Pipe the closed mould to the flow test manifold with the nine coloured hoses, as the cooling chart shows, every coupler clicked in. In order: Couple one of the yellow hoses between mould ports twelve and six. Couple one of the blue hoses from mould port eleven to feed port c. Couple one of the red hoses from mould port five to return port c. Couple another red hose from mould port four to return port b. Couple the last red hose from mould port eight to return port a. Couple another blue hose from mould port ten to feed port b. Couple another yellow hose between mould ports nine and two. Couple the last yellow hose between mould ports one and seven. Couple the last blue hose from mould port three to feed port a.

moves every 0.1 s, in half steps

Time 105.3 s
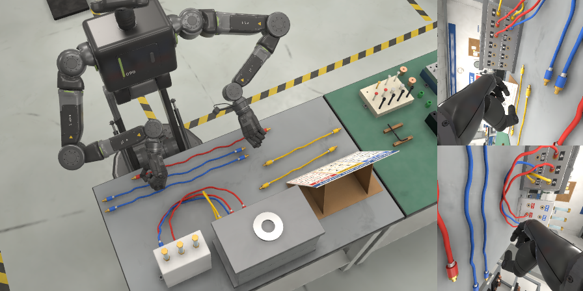C561 R428917440442564449572512432012t517528606i518566607m506543574r490540566l479539560e364890458 L536914487564577491498514599012t517472606i517434608m506456574r490460566l479461559e548851576

R472506534499524494500e504624644 L510512543509478494500
R469504532497524496500e508584621 L510512545509478494500
R470504534495524495500e512560606 L511514547509476496500
R467508543494530491500e513554612 L514518554513472495500
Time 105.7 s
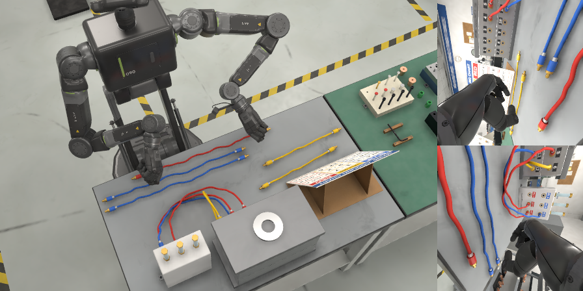C561 R423918447438567459561508421012t517528606i518566607m506543574r490540566l479539560e365910483 L539917497566575505483508598012t517472606i517434608m506456574r490460566l479461559e548852576

R462512546494534489500e511544612 L515522558513470495500
R463518543494534491500e508530596 L512524555513472493500
R474524533495528493500e504518577 L510526541509478494500
R485530519497518494500e504514562 L506530523507484497500
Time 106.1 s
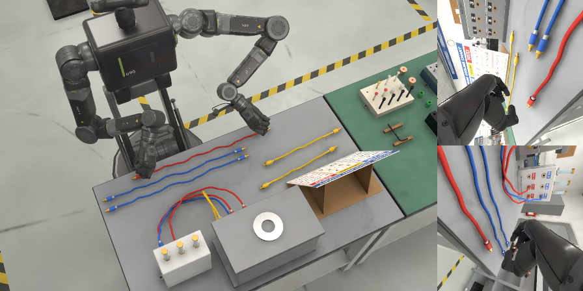C561 R416922456435570471542501409012t517528606i518566607m506543574r490540566l479539560e366917503 L541922509566571523465502594012t517472606i517434608m506456574r490460566l479461559e548854575

R493526507497510496500e503508546 L504524509
R498516500e502504524 L498514500
R500504498e503500507
hold
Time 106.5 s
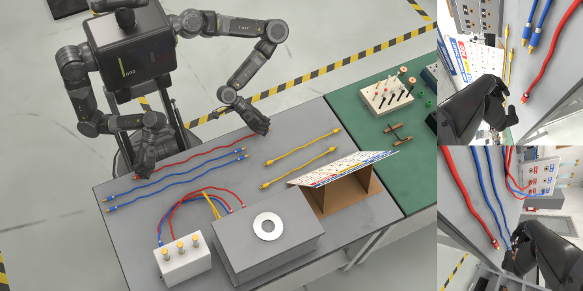C561 R415925457435571473538499407012t517528606i518566607m506543574r490540566l479539560e366918509 L542925510565571527462500592012t517472606i517434608m506456574r490460566l479461559e548856574

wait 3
R499500496 L500498498
L502498498
hold
hold
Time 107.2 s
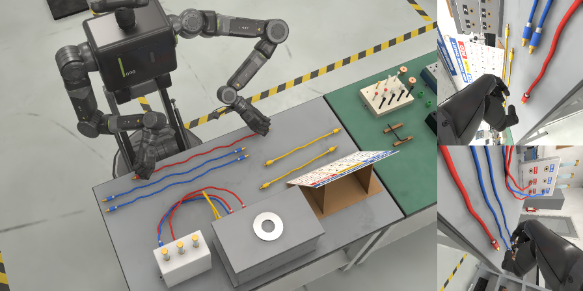C561 R415925457435571473538499407012t517528606i518566607m506543574r490540566l479539560e366918509 L542925510565571527462500592012t517472606i517434608m506456574r490460566l479461559e548856574

hold
R498522498502500500500 L497520496
R496542499 L497540496
R496550499502498502500 L498550498
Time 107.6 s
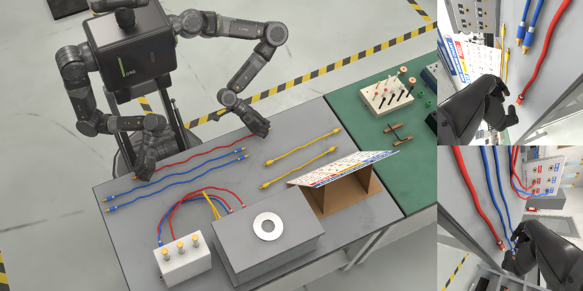C561 R415930457435571473538500407012t517528606i518566607m506543574r490540566l479539560e365918510 L542930510565571527462500592012t517472606i517434608m506456574r490460566l479461559e547858572

R497544496 L498544498502502500500
R500536498 L498534498
R500526498 L498524498
R500512500 L500512498
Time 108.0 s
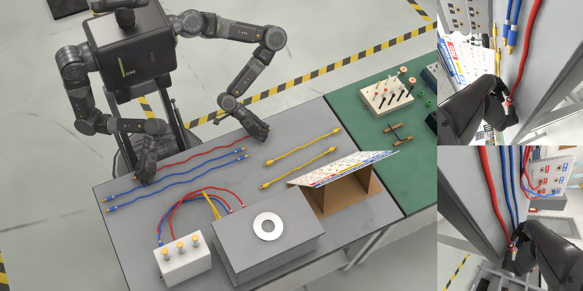C561 R415937457434570473539501408011t517528606i518566607m506543574r490540566l479539560e363918512 L542937510566570527462500593012t517472606i517434608m506456574r490460566l479461559e546861570

hold
Ri500500501 Lt501500500
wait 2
R498500498t501505501i500496501 L498498498t501495500i501505500
R498498498t501505500
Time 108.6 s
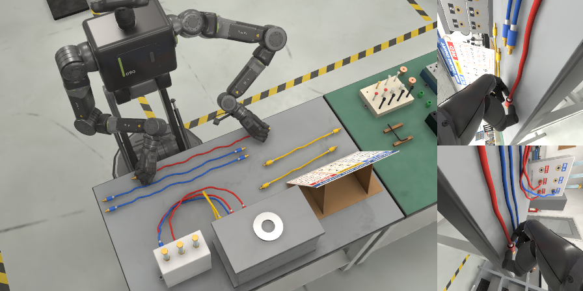C561 R415937457435571473539500408009t517530607i517565608m506543574r490540566l479539560e363918512 L542936510566570527463500593009t517470606i518436608m506456574r490460566l479461559e546861570

R498498498500500500500i501495500 L498496498
Ri501494500 Li500505500
Rt500501500i501494500 Li500505500
Rt500497500i500499499 Lt500501499i500502499
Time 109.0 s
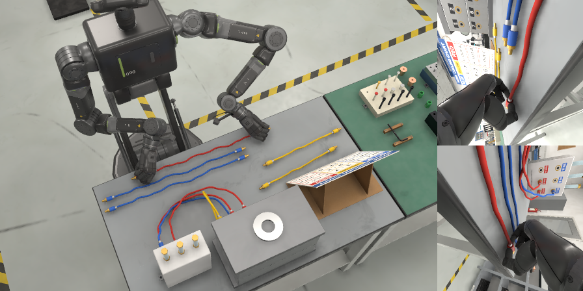C561 R415936457435571473539500408004t518533607i518561609m506543574r490540566l479539560e363918512 L542936510566570527463500593005t518468607i518440608m506456574r490460566l479461559e546861571

Rt501503498i501496497m500500499r500500498l500500499 Lt500495497i501506496m500500497r500500498l500500498
Rt501509495i502491494m500500497r500500497l500500497 Lt501489494i502510493r500500497
R500498498i501492496 Lt501488494i502511494m500500497l501500497
Rt500505498i500494498m500500497r500500497 Lt501486494i502513494m500500497r500500497
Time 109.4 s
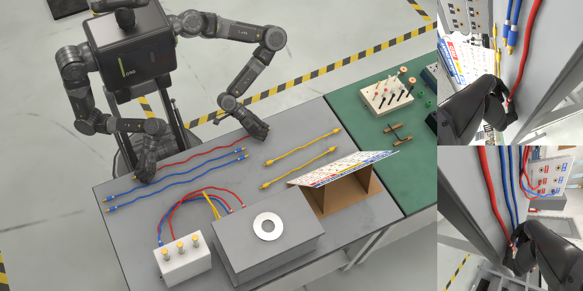C561 R415936457435571473539500408003t518533605i518560607m506543571r490540564l479539557e363918512 L542936510566570527463500593004t518467606i518441607m506456571r491460563l479461557e546861571

Rm500500497r500500497l501501498 Lm500500497r500500497l501499498
Rm500500497l501501498 Li503513493m500500497l500500498
Ri501494497m500500497r500500497l501501498 Li503513492m500500497r499500497l500500498
R501488496500496502500m500500497r500500497l500500498 L499488496500502500500t501486492m500500497l500500498
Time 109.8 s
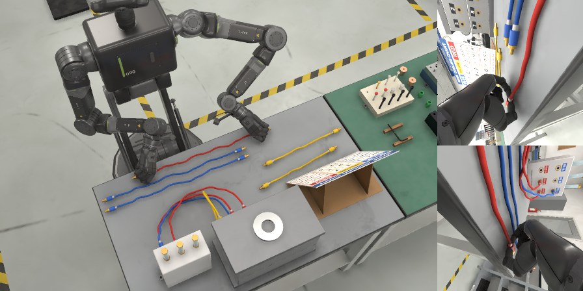C561 R415936457435571473539500408003t518533606i518560608m506543568r490540561l479540555e363918512 L542936510566570527462500593002t517466606i523441608m506456567r490460560l479461554e546861571

R505468493503492504500 L497472493500508498500m500500497r500499497l500499498
R513456483503482506500m500500497r500501497l500500498 L496460478497516493500
R525460471503474507500 L493462463493524487500t503488494i497513492m500499497r500499498l500499498
R535472461504466511500e509492451 L492472449491530485500
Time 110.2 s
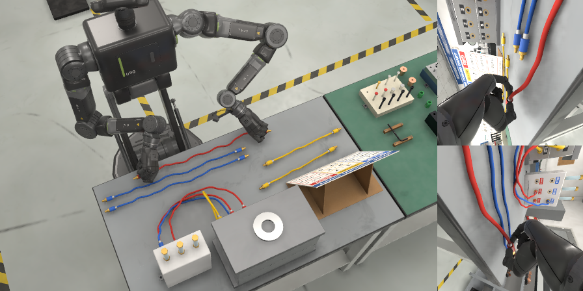C561 R419929453436568465551504414003t518533606i518560608m506543564r490541558l479540552e364918507 L541929504573567516474505597001t516465605i526442608m506456564r490459557l479459552e547859572

R540480454507464513500m500501498r500501498l500501499e510490447 L491482443489534484500
R542486451507464513500t500506497i501493496l500501499 L493488438489534484500t505490496i494511493r500499499l500499499
R542488451506464511500t501508496i502491495r500501499 L492490436489534486500t505489495i493512492
R542488453504464511500t501509496i502490495m500501500r499502499 L492488436488534488500t505491496i494511492e502496487
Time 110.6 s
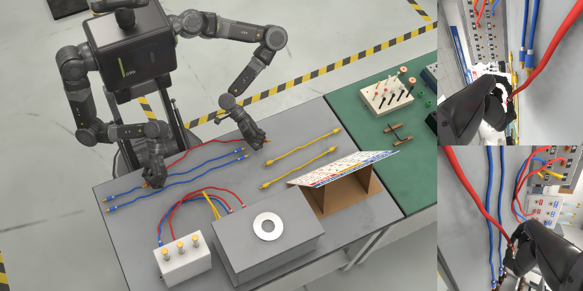C561 R428926443440564452570513430004t518533606i518560608m506544563r490542556l478541551e367915498 L541927491580559493498513599001t517465605i524442608m506455563r490458556l478458551e547860570

R542488451504462511500t501511495i502489494 L492488434488536490500t505489495i497513491r499498499
R542488451504462511500t501512494i502488493 L492488434490536492500i497514491
R540488452506464511500t501513493i503487492 L492490434493538495500t504490495i499513492
R540488452506464511500t501514493i503486492 L491488432493538497500t502487493
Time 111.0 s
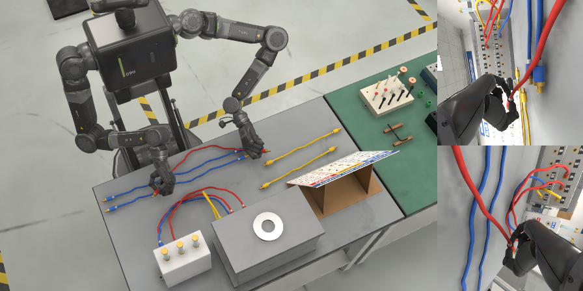C561 R437923433448561440584522450004t518534606i520559608m506545563r490543556l478542551e369912488 L539924477578554469524519595003t521466606i524442608m506455563r490457556l478458551e547859568

R540488452506464511500 L495488432496538499500i500513492
R542488451504462511500 L495488432498538500500i495513491
R542488451506462509500 L493488432502538502500i495513491
R540488452506464509500 L494488434505538503500e505482481
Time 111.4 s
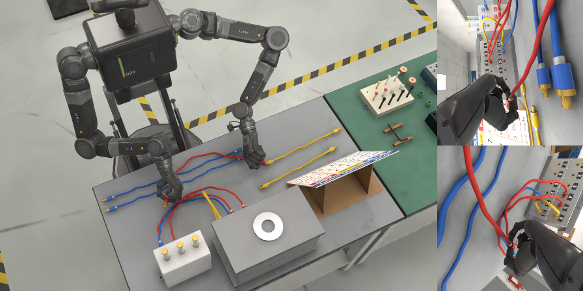C561 R446921423460559430592531474002t516535605i523559608m506545563r490543556l478542551e371907479 L538923463568554450548519586003t521467606i519442607m506455563r490457556l478458551e548857566

R540486452506464511500 L494486436507538503500i501513493
R540486452504464511500t504512494i498486491 L494488438511538502500i502511494
R540486452504464511500 L494488438513538502500
R538488452506464511500 L494488438514536501500
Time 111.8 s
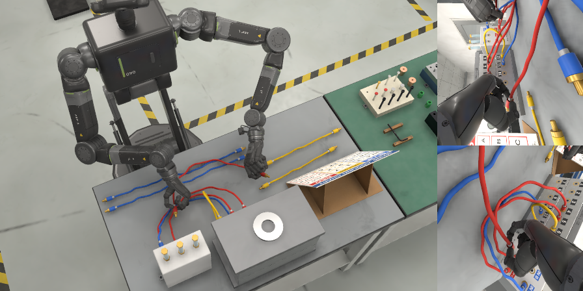C561 R455919413473559424592539497001t516535605i526558608m506545563r490543556l478542551e375901470 L537921449553559439568514572003t522467606i518442607m506455563r490457556l478458551e548854560

R540486452506462511500 L495488440516534501500
R537488450506462511500t505512495i495486491 L493490440518534501500
R536492451506462511500 L495490440518534499500
R530500452504466509500 L496492444518532497500
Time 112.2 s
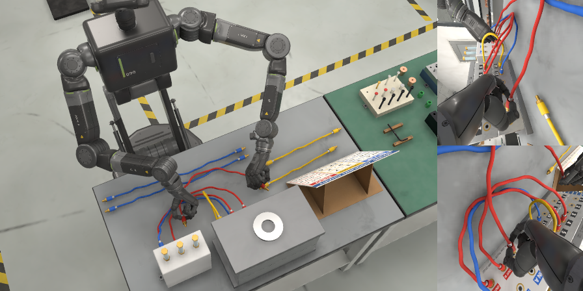C561 R464918403488560421586547522003t518534606i519559609m506545563r490543556l478542551e379892461 L536920437538566436583506555003t522467606i518442607m506455563r490457556l478458551e547849548

R520508454504468509500i501486491 L498498447517530495500
R507516462503474507500 L502504455513524495500t499487493
R497520472503484504500 L504510467508516499500
R493518485502492502500t501512493i502489493m500500499 L503510481
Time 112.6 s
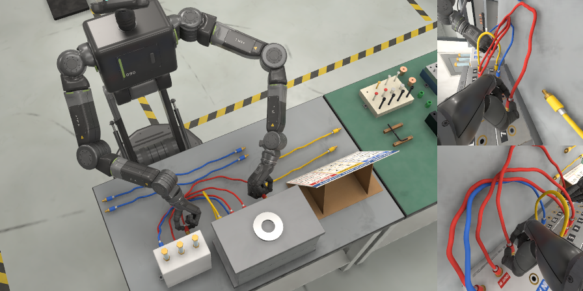C561 R466922396497561421579550536003t521534607i519559608m506545563r490543556l478542551e382887457 L536922428530571436590500543003t522467606i518442607m506455563r490457556l478458551e544849537

Rt500508496i500492496l500500499 L501504494500502500500
R496498499t500506497i500494497
hold
Rt499506497
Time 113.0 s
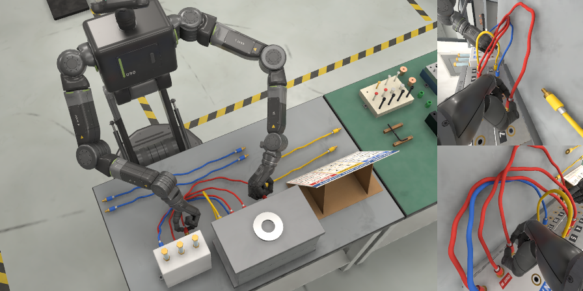C561 R465922395497562421579550536004t521533606i519559608m506545562r489543556l478542550e382887457 L537922428530571436591500542003t522467606i518442607m506455563r490457556l478458551e543851536

Lt498487493i502512493
L496498501
R498498502 L494498503
R497496505
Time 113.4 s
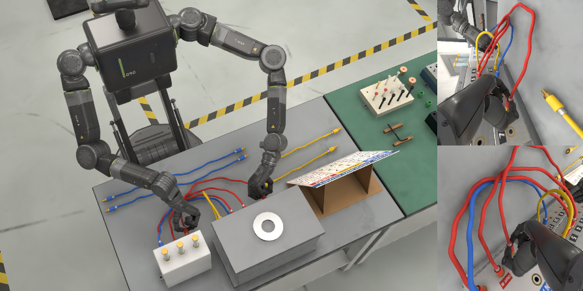C561 R465922395497562421579550536004t520533606i519559608m506545562r489543556l478542550e382887457 L536923428530571436591500542003t521467606i518442608m506455563r490457556l478458551e543851536

hold
hold
hold
R504498489504498501500 L500496492504510501500
